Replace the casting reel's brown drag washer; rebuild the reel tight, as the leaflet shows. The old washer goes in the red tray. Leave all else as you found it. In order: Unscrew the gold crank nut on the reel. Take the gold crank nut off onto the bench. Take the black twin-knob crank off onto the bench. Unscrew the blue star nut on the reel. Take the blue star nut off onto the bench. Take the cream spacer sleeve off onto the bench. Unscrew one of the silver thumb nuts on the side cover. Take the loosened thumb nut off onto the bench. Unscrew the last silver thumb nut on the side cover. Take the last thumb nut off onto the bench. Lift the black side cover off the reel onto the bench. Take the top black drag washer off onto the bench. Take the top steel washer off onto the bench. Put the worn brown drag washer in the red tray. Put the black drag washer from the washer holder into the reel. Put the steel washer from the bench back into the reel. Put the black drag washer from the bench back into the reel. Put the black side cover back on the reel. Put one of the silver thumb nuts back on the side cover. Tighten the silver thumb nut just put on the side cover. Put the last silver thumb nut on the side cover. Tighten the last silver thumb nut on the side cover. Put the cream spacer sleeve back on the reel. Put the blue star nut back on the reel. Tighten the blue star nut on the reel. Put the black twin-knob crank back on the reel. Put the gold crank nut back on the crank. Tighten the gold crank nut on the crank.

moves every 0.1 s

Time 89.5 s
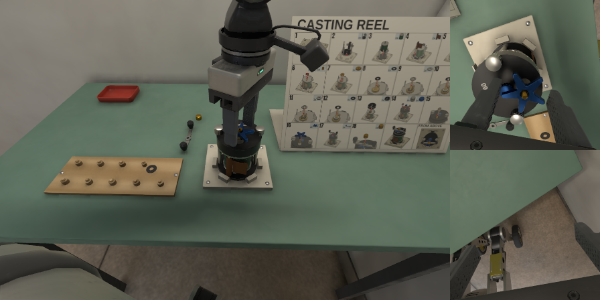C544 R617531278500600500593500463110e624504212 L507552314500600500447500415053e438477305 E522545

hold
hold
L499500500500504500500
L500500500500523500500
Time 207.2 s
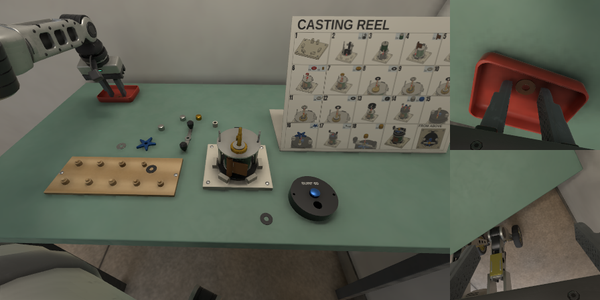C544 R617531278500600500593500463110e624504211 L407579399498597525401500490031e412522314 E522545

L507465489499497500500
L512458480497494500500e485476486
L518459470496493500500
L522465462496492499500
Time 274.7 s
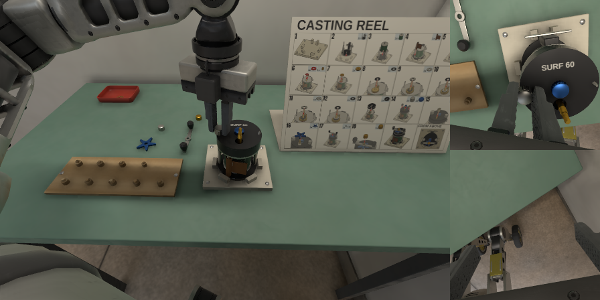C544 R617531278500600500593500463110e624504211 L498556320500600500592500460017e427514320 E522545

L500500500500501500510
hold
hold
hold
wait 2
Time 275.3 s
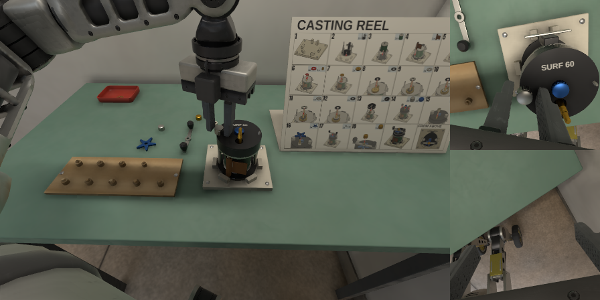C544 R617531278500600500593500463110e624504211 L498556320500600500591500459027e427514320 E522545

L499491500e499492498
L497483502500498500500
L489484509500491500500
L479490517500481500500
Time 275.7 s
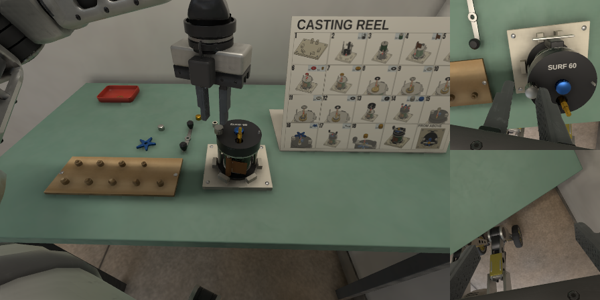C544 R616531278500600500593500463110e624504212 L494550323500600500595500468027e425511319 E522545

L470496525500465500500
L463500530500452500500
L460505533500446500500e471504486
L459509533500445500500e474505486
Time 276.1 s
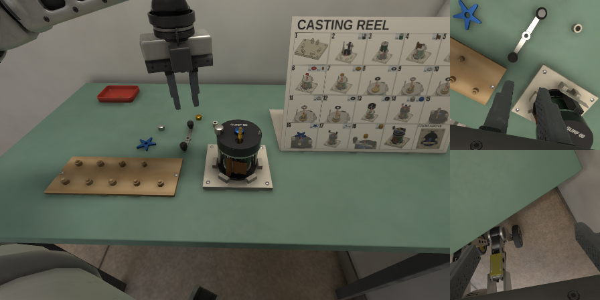C544 R617531278500600500593500463110e624504212 L478551336500600500592500539027e413513314 E522545

L460513533500444500500e477507487
L461519532500444501500e480509488
L463525530500444501500e484510490
L466529527500445500500e486511491
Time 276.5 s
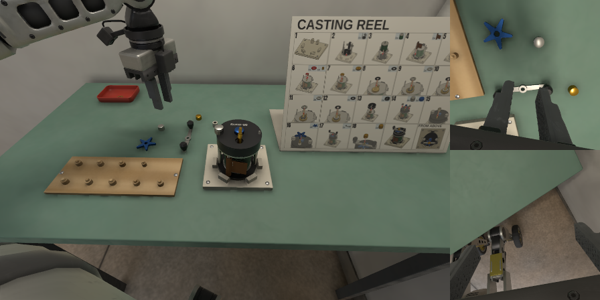C544 R617531278500600500593500463110e624504211 L461560350500600500531500595027e404516309 E522545

L473535522500447500500
L481537516500452501500
L490531508500464501500
L496521503501476500500
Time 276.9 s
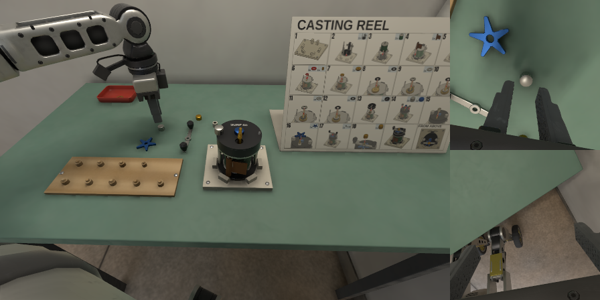C544 R617531278500600500593500463110e624504211 L454575356500600499469501595027e402522307 E522545

L499511501501488500500
L500503500500496500500
hold
hold
L500500500
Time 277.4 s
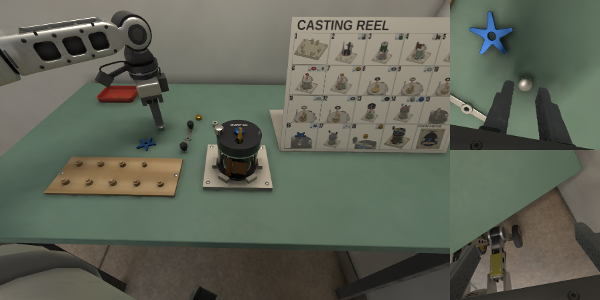C544 R617531278500600500593500463110e624504211 L454576356500600500462500592027e401523307 E522545

hold
L500502500
L500509500
L500517500
L500517500
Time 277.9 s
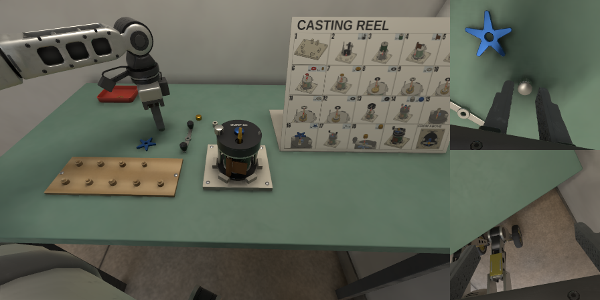C544 R617531278500600500593500463110e624504212 L454580356500600500462500592027e401524307 E522545

L500512500
L500506500
hold
L500500500
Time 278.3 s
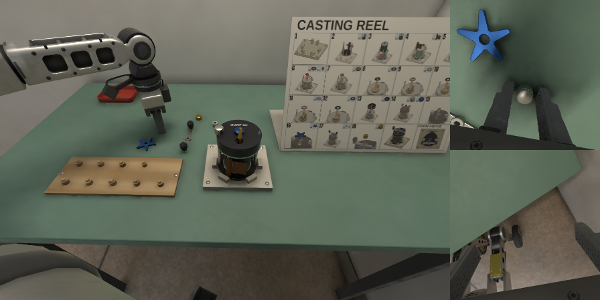C544 R617531278500600500593500463110e624504211 L454584356500600500462500592027e401525307 E522545

L500500500500500500473
hold
hold
hold
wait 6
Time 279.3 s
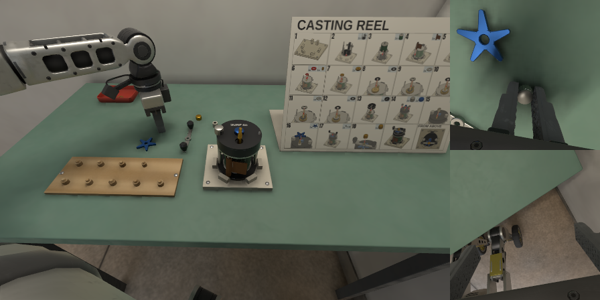C544 R617531278500600500593500463110e624504211 L454584356500600500462500592017e401525307 E522545

L501490500
L502479499500498500500
L507469496500487500500e502489501
L514463492500474500500e505486503
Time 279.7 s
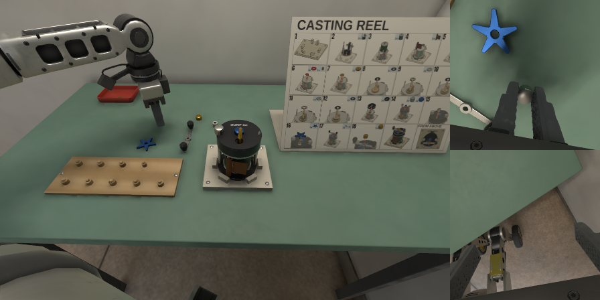C544 R617531278500600500593500463110e624504211 L455576355500600500454500589017e402522307 E522545

L524461486500464500500e511484507
L533463481500459500500
L539468477499456500500
L542475475499455500500
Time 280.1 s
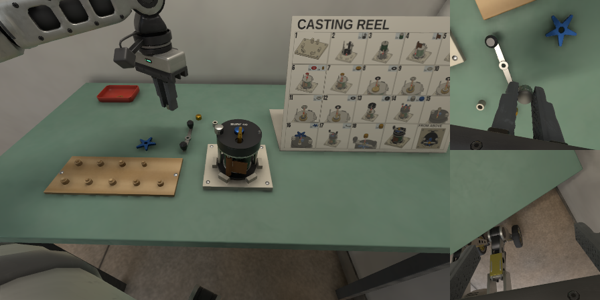C544 R617531278500600500593500463110e624504212 L469559347500600500412500548017e408515311 E522545

L545481474500455500500e526484513
L547484474500454500500e528482512
L547487473500454499500e531482511
L547490473500455499500
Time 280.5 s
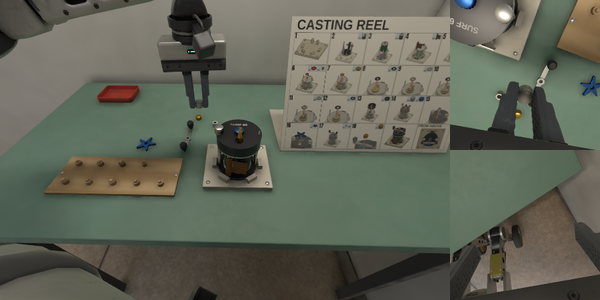C544 R616531278500600500593500463110e624504212 L489552336500600500402500482017e420508316 E522545

L547493473499455500500
L548496473499455500500
L544500475500458499500
L538503478501463499500e533487501
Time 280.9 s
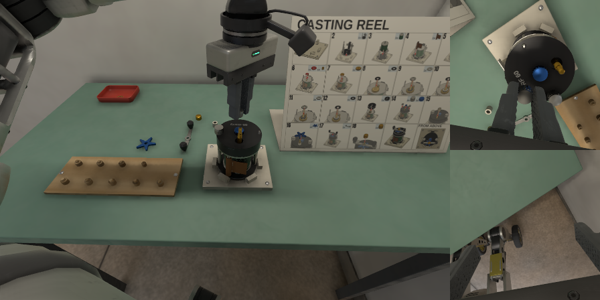C544 R616531278500600500593500463110e624504212 L509550324499600500433500426017e438502320 E522545

L527506484500473499500e524491500
L516507491500483500500
L507505496500491500500
hold
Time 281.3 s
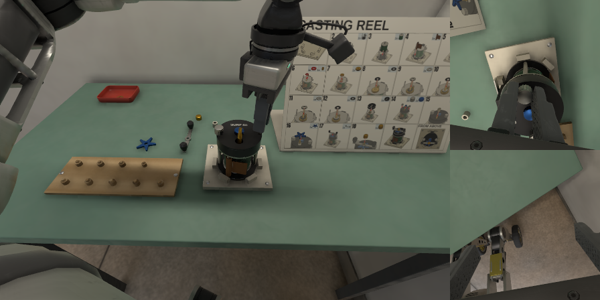C544 R617531278500600500593500463110e624504211 L518553319499600500458500409017e446500320 E522545

hold
hold
L499504501
L499508500
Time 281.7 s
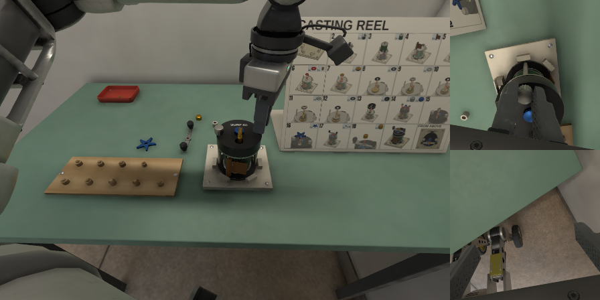C544 R617531278500600500593500463110e624504212 L517554319500600500458500409017e445500320 E522545

L500508500
L500505500
hold
hold
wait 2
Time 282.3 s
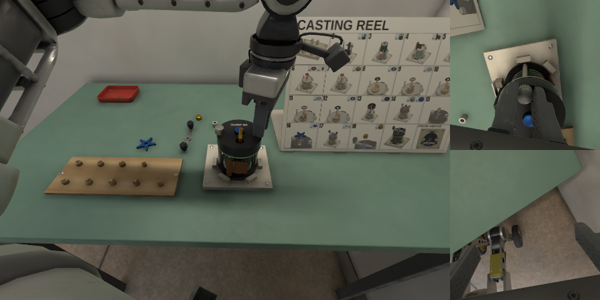C544 R617531278500600500593500463110e624504211 L518555319500600500458500409017e445501320 E522545

L499501500500524500500
L499501499500548500500
L499501499500557500500e500507502
L499501500499558500500
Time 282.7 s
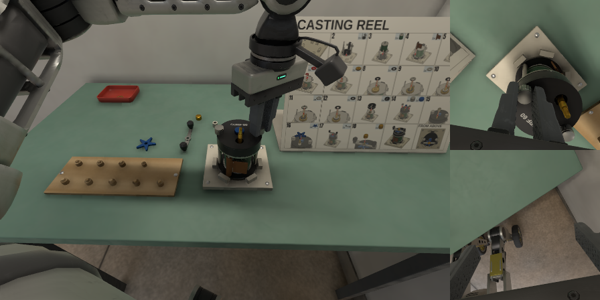C544 R617531278500600500593500463110e624504211 L517555319500600500410500456017e445503321 E522545

L499501500499557500500
L499501500500557500500
L499501500500558500500e500507502
L499501500500558500500
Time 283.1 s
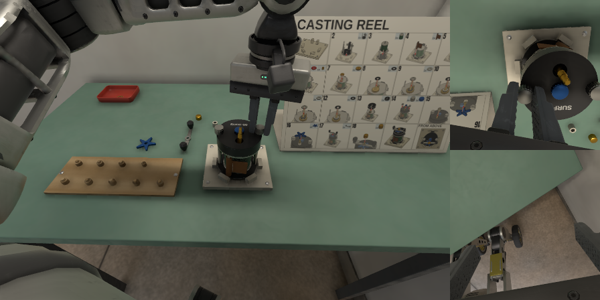C544 R616531278500600500593500463110e624504212 L517555319500600500408500540017e445507322 E522545

L499501501500557500500
L499501501500557500500
L499501501500557500500e500505501
L499501501500558500500
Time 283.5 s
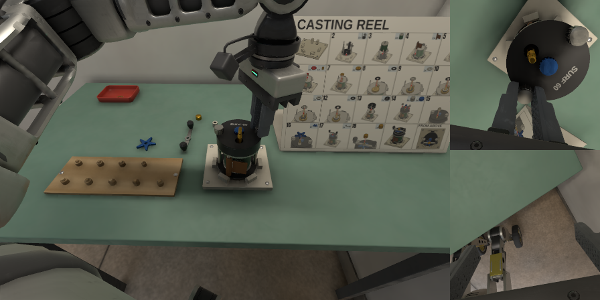C544 R617531278500600500593500463110e624504212 L517555319500600500471500596017e445510323 E522545

L499501501500558500500
L499501502500557500500
L499501502500557500500e501505501
L499501501500557500500
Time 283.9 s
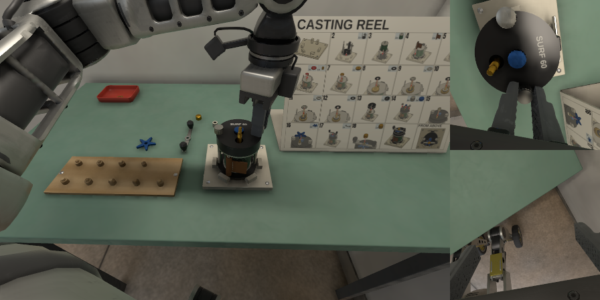C544 R617531278500600500593500463110e624504212 L517555319500600500545500589017e446513323 E522545

L500501501500557500500
L500501501500558500500
L500501501500558500500e501505501
L500501501500557500500
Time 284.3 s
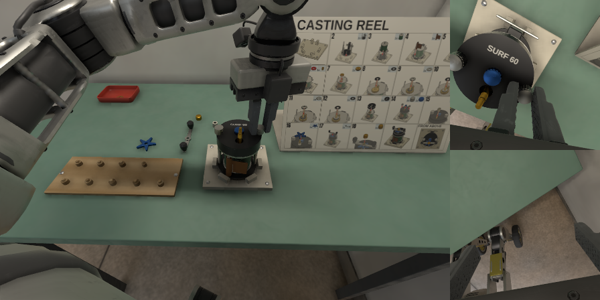C544 R616531278500600500593500463110e624504212 L517556320500600500599500512017e447516324 E522545

L500501501500557500500e500501500
L500501500500558500500e499494499
L500501500500558500500e499494499
L500501500500557500500
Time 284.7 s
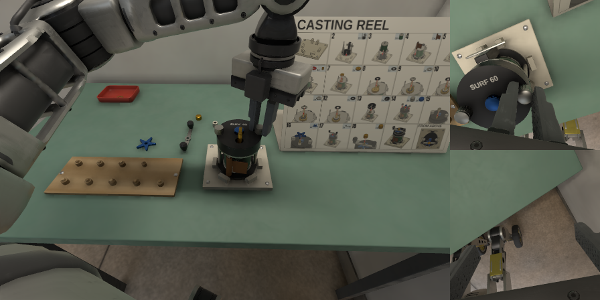C544 R617531278500600500593500463110e624504212 L517555320500600500573500432017e447515324 E522545

L500501500500557500500
L500501500500554500510e501505501
L500501500500534500500
L501500500500508500500
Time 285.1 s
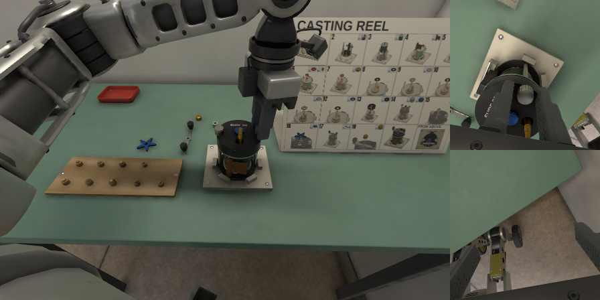C544 R616531278500600500593500463110e624504211 L517556320500600500521500402027e447517324 E522545

L501500500500477500500
L500499500500453500500e498495499
L499499500500443500500
L499499500500442500500
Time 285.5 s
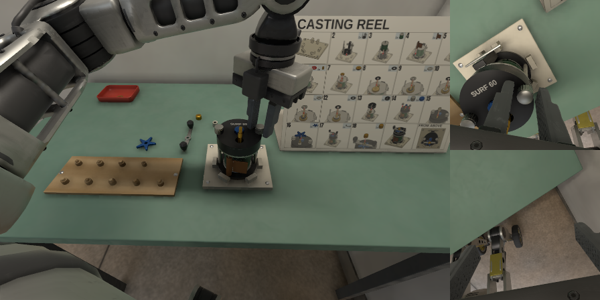C544 R617531278500600500593500463110e624504212 L517555320500600500578500437027e447515324 E522545

L500500501500442500500e498493499
L500500501500442500500
L499500500500442500500
L499500499500442500500e497492498
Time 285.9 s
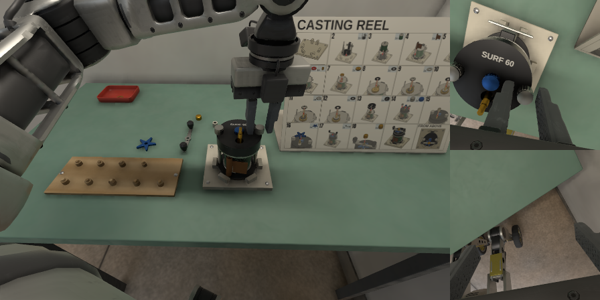C544 R617531278500600500593500463110e624504212 L517556320500600500598500520027e446513323 E522545

L499500500500442500500
L499500500500442500500
L500500499500442500500
L500500499500441500500e499491498
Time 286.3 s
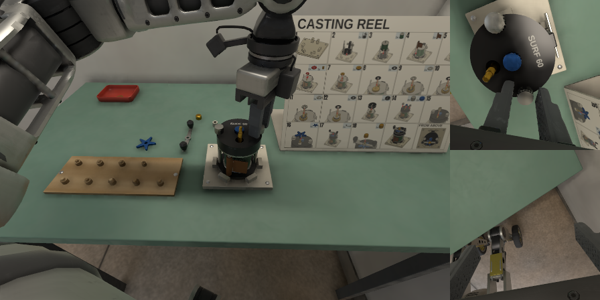C544 R617530278500600500593500463110e624504212 L517555319500600500557500582027e445510323 E522545

L500500499500441500500
L500499499500442500500
L500500500499442500500e500492498
L500500500500442500500
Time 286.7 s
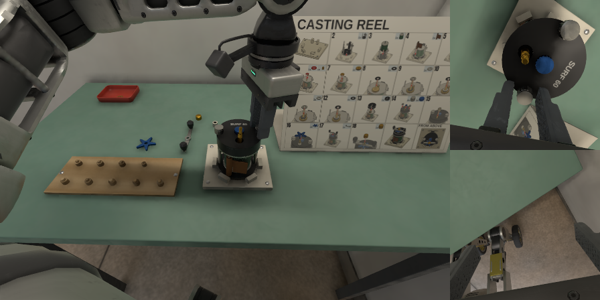C544 R616531278500600500593500463110e624504212 L517555319500600500462500592027e445507322 E522545

L500500499500442500500
L501500499500442500500e501491497
L501500500500442500500
L501499500500442500500
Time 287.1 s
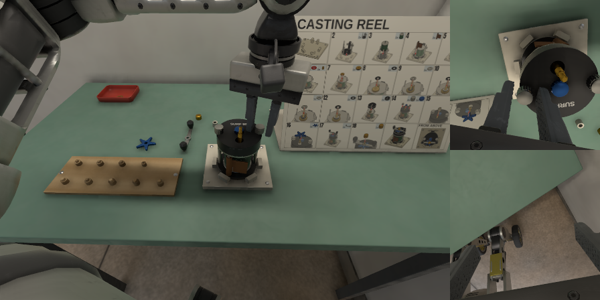C544 R617531278500600500593500463110e624504212 L517555319500600500405500530027e445503321 E522545

L500500500499442500500e500490497
L501500500500442500500
L501500500500442500500
L501500500500442500500e500489495
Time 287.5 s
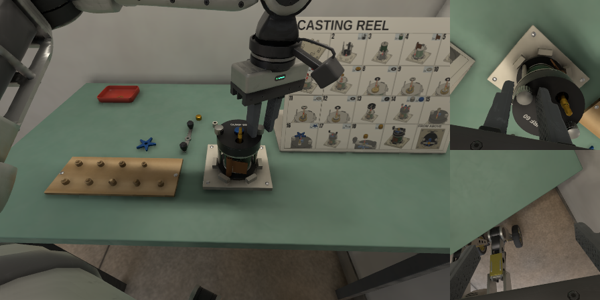C544 R617531278500600500593500463110e624504212 L517556319500600500416500445027e445499319 E522545

L500500501500442500500
L500499501500446500500
L500500500500466500500
L500500500500488500500
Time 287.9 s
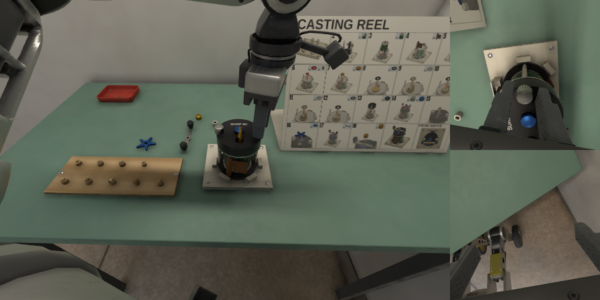C544 R617531278500600500593500463110e624504212 L517555319500600500464500407027e446495318 E522545

L500500500500498500500
hold
hold
L499500501
L499500501500500500473
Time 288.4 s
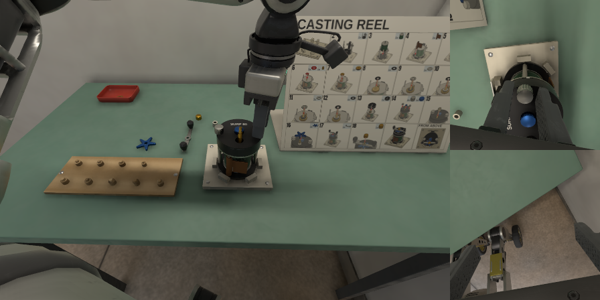C544 R617531278500600500593500463110e624504212 L517555319500600500465500406027e445495318 E522545

hold
hold
hold
L500500500500504500500
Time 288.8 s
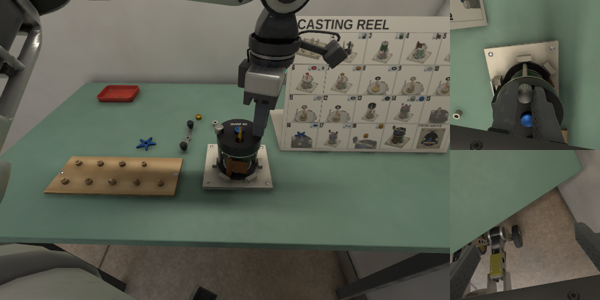C544 R617531278500600500593500463110e624504212 L517555320500600500464500407017e445495318 E522545

L500500500500525500500e499502501
L500500500500546500500
L500500500500555500500
L500500500500557500500e499510504
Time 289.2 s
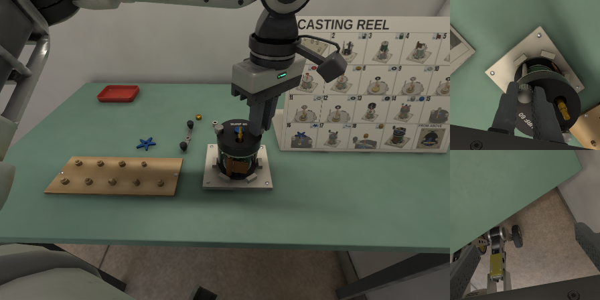C544 R617531278500600500593500463110e624504212 L517555319500600500414500449017e445498319 E522545

L500500500500558500500
L500500500500558500500
L500500500500558500500e499508503
L500500500500558500500
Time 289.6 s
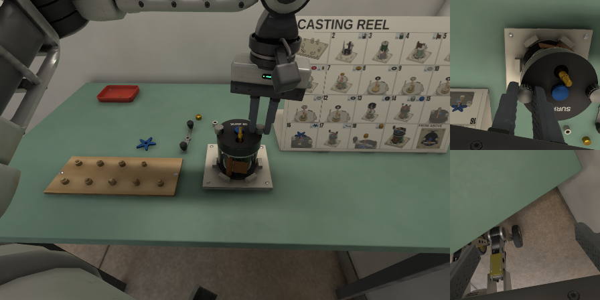C544 R617531278500600500593500463110e624504212 L517555319500600500406500534017e445502320 E522545

L500500500500558500500
L499500500500558500500e499509503
L500500500500558500500
L500500500500558500500e500507502
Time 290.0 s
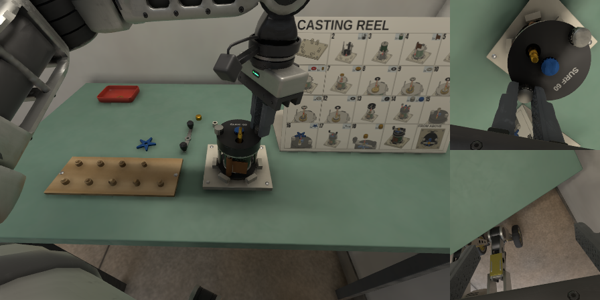C544 R616531278500600500593500463110e624504212 L517555319500600500466500594017e445506322 E522545

L500500500500557500500
L500500500500557500500
L500500500500558500500e500505501
L500500500500558500500
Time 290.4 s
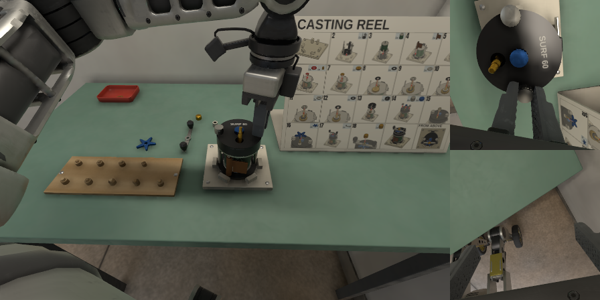C544 R617531278500600500593500463110e624504212 L517555319500600500550500587017e446509323 E522545

L500500500500558500500
L500500500500558500500
L500500500500558500500e501504501
L500500500500558500500
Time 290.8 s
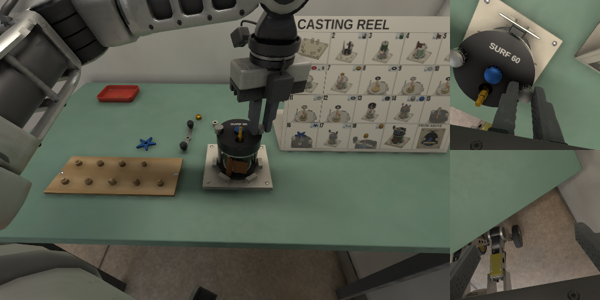C544 R616531278500600500593500463110e624504212 L517555319500600500599500517017e446512323 E522545

L500500500500558500500
L500500500500558500500
L500500500500558500500e500505501
L500500500500557500500
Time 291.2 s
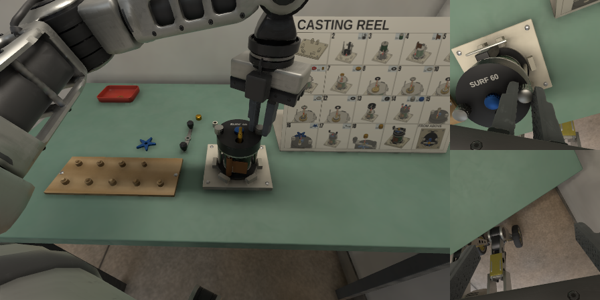C544 R616531278500600500593500463110e624504212 L517556319500600500576500435017e446515324 E522545

L500500500500557500500
L500500500500554500510e501502500
L500500500500534500500
L500500500500512500500
